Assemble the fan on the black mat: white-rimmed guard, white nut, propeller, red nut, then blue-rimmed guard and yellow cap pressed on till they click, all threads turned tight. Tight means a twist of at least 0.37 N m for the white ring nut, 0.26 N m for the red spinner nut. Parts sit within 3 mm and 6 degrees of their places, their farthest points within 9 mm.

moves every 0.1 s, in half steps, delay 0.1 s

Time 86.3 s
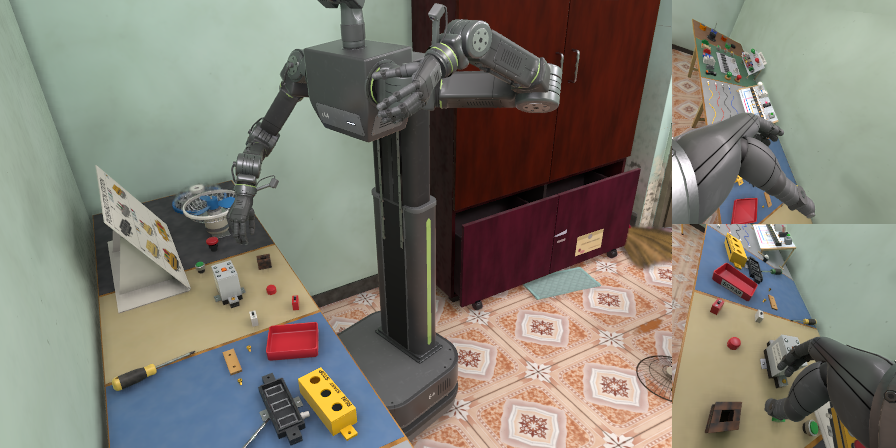C530 R420692578500600500470500405039t512514604i520566606m505565606r492534556l482533550e424655677 L513570489403522506498466594081t513510603i518411604m503411605r489410602l476412586e605593548

R556542408498454499500
R555552414498454499500
R548556424497456501500
R541556436497462501500
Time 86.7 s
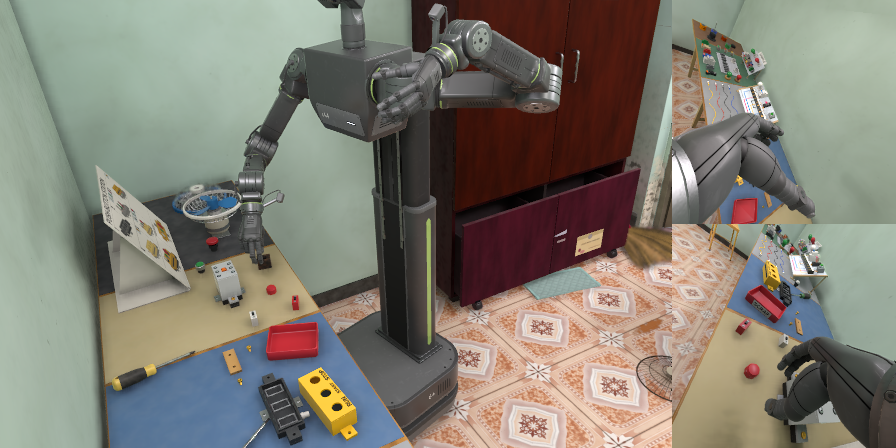C530 R429700562500600501497501400039t512514604i520566606m505565606r492534556l482533550e424658661 L513570489403522506498466594081t513510603i518411604m503411605r489410602l476412586e605593548

R530546453498470499500
R519534470500480500500
R511518483
R504508493
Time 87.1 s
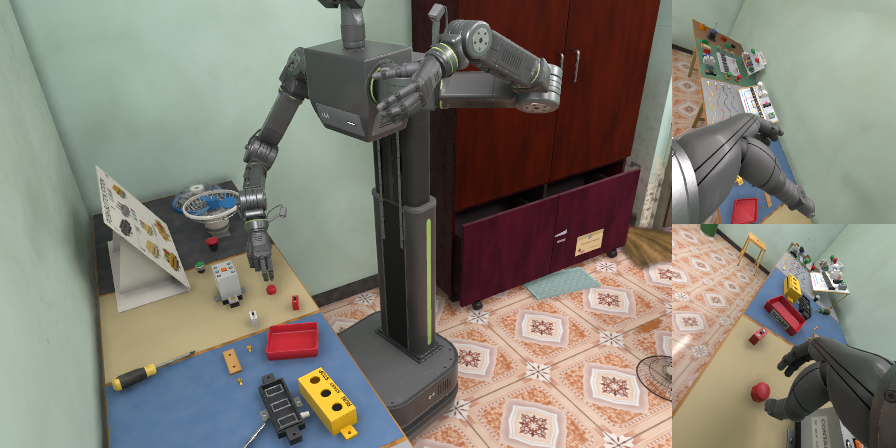C530 R434707554500600501514501401039t512514604i520566606m505565606r492534556l482533550e425658651 L513570489403522506498466594081t513510603i518411604m503411605r489410602l476412586e605593548

hold
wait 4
R500498504
hold
hold
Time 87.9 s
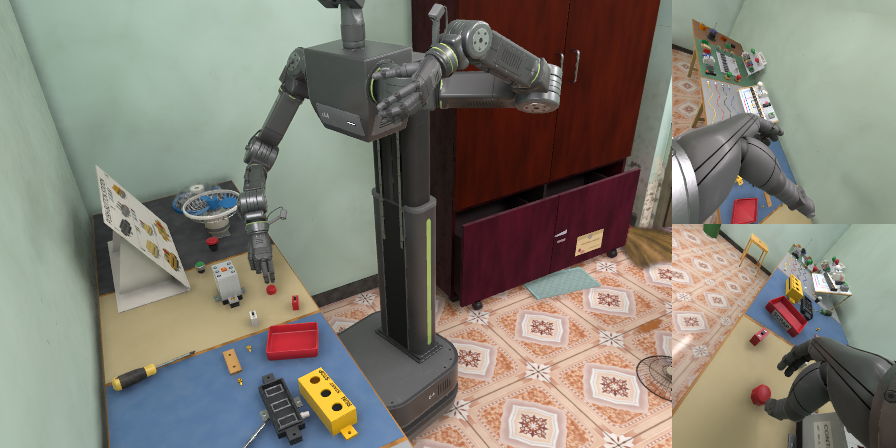C530 R434708553500600500514500401039t512514604i520566606m505565606r492534556l482533550e426658650 L513570489403522506498466594081t513510603i518411604m503411605r489410602l476412586e605593548

hold
R500510504
R498522503
R496536502
R497546501
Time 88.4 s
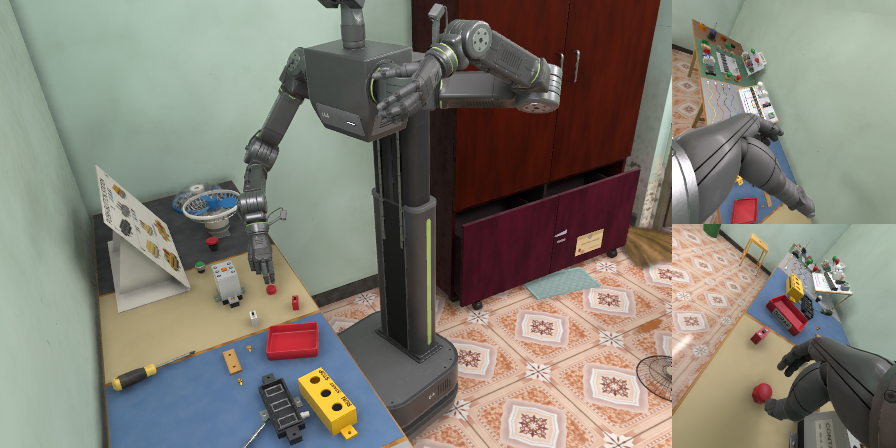C530 R434709554500600501514501401039t512514604i520566606m505565606r492534556l482533550e426658650 L513570489403522506498466594081t513510603i518411604m503411605r489410602l476412586e605593548

R496548502
R499544502498500499500
R501534503
R501526503
